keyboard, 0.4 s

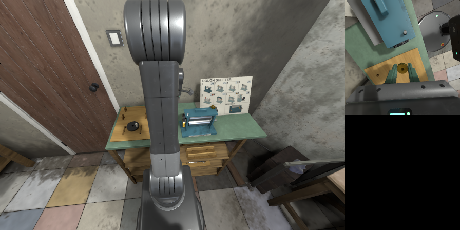R 16 489 554, -1 100 1, -23 0 -97, 28. Base. Head -5 44. Camera 684, 0 70 71, 100 0 0

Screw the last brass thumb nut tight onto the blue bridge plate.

> d63 r32 s26 q13 x28
